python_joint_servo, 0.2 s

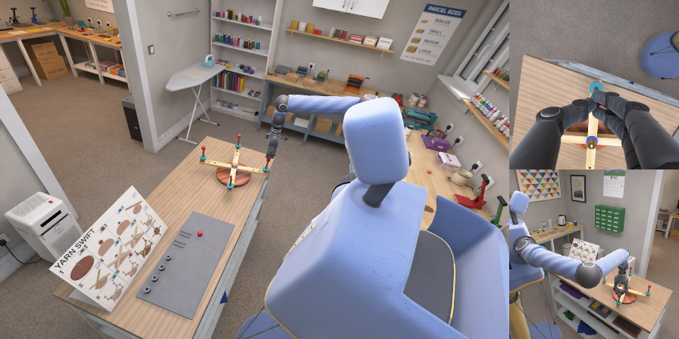R joints 117 73 -125 107 -77 4 -3, 644 -588 216, 3 1 -100, -57 82 -1, 0, tips 0 -7 176, 15 5 178, -15 7 177. Torso joints 842. Base. Camera 89 475 1093, 40 -65 -65, -78 -61 13
arm.servo_j([2.041, 1.280, -2.180, 1.873, -1.352, 0.065, -0.045])
arm.gripper.move(0.000)
arm.move_thumb(0.000, -0.007, 0.176)
arm.move_index(0.015, 0.005, 0.178)
arm.move_middle(-0.015, 0.007, 0.177)
torso.move(0.842)
base.move(0.000, 0.000, 0.000)

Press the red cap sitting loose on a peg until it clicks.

arm.servo_j([2.030, 1.296, -2.180, 1.880, -1.331, 0.053, -0.051])
arm.move_thumb(0.000, -0.006, 0.175)
arm.move_index(0.015, 0.004, 0.177)
